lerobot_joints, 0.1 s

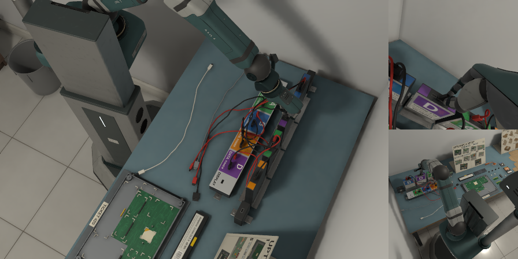R joints 99 43 89 14 8, -22 -652 178, 8 2 -100, -26 -97 -4, 0, tips 15 38 125, 17 56 126, 7 45 63. Torso joints 686. Base. Camera -722 -698 1431, 39 22 -89, 35 -93 -7
{"j1.pos": 98.8, "j2.pos": 42.5, "j3.pos": 88.7, "j4.pos": 13.8, "j5.pos": 7.5, "grip.pos": 0, "thumb_x.pos": 15.2, "thumb_y.pos": 37.6, "thumb_z.pos": 124.5, "index_x.pos": 16.6, "index_y.pos": 55.7, "index_z.pos": 126.0, "middle_x.pos": 6.5, "middle_y.pos": 44.8, "middle_z.pos": 62.9, "t1.pos": 685.6, "forward.pos": 0.0, "left.pos": 0.0, "turn_left.pos": 0.0}

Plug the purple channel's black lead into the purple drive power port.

{"j1.pos": 98.9, "j2.pos": 42.8, "j3.pos": 88.6, "j4.pos": 13.6, "j5.pos": 7.5, "grip.pos": 0, "thumb_x.pos": 15.7, "thumb_y.pos": 47.6, "thumb_z.pos": 121.5, "index_x.pos": 18.1, "index_y.pos": 45.1, "index_z.pos": 122.5, "middle_x.pos": 6.5, "middle_y.pos": 44.8, "middle_z.pos": 62.7, "t1.pos": 685.6, "forward.pos": 0.0, "left.pos": 0.0, "turn_left.pos": 0.0}
